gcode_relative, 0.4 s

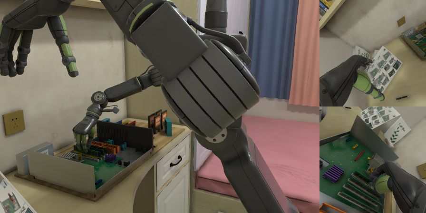R 557 -124 64, 7 6 -100, 16 98 7, 0, tips 15 40 124, 24 55 125, 7 55 125, -10 43 56, -22 42 51. L 284 429 473, 0 -2 -100, -100 0 0, 96, tips 15 12 123, 21 -106 124, 4 -106 125, -13 -107 122, -28 -104 102. Base. Camera -54 852 531, 27 -93 -25, -96 -28 -1

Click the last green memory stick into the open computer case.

T1 G91 G1 X0.3 Y0.1 Z-7.0 A0.0 B0.4 C0.0 S0.0
